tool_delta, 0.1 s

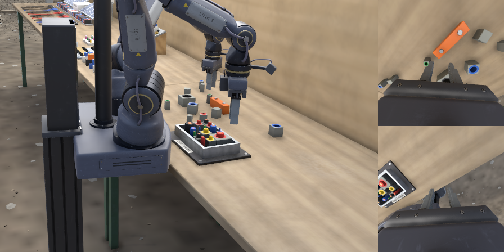R 146 451 1280, 0 100 0, -3 0 -100, 33. L 125 588 2064, 0 100 0, -42 0 -91, 37. Base. Camera 1534, 2 35 94, 100 -5 0

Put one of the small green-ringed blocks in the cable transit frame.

L482465511500501492500
